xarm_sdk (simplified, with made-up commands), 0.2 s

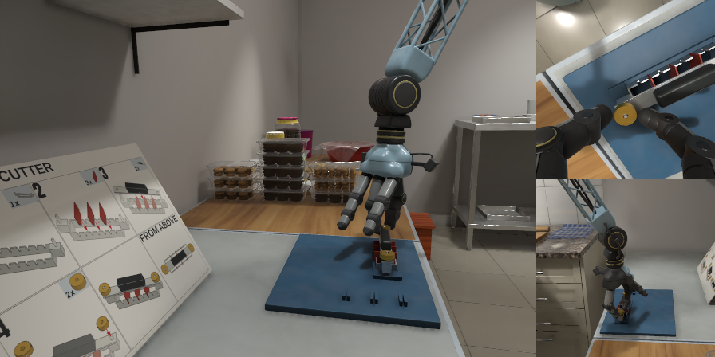R 618 -235 70, 6 3 -100, 80 60 7, 29, tips 0 -28 176, 30 125 157, 0 25 178, -30 122 159. Camera 1005 537 334, -16 -97 -19, -99 17 -2
arm.set_servo_cartesian([618.5, -234.5, 70.0, 176.1, 0.4, 126.6])
arm.set_gripper_position(164)
arm.move_thumb(0.0, -27.5, 175.5)
arm.move_index(30.3, 124.8, 157.0)
arm.move_middle(0.0, 25.1, 178.0)
arm.move_ring(-30.3, 122.4, 159.1)

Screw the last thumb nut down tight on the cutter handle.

arm.set_servo_cartesian([619.0, -235.5, 69.8, 176.1, 0.4, 126.1])
arm.set_gripper_position(136)
arm.move_thumb(0.0, -26.5, 175.5)
arm.move_index(30.3, 124.3, 157.2)
arm.move_middle(0.0, 22.1, 177.0)
arm.move_ring(-30.3, 125.3, 156.2)
